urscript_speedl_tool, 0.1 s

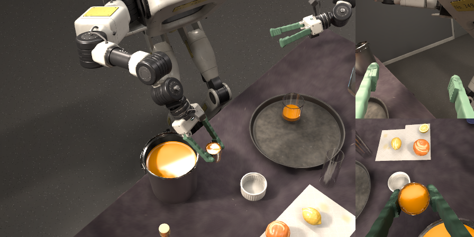R 22 1348 942, 53 76 -37, -57 1 -82, 42. L 290 1381 1484, -96 19 -22, -12 43 89, 124. Camera 1585, -5 78 63, 100 7 0

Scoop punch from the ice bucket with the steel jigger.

speedl(in_tool([0.061, -0.077, 0.210, 0.27, 0.00, -0.34]), a=5) # right
rq_move(182) # right
speedl(in_tool([0.000, 0.000, 0.000, 0.00, 0.00, 0.00]), a=5) # left
rq_move(0) # left
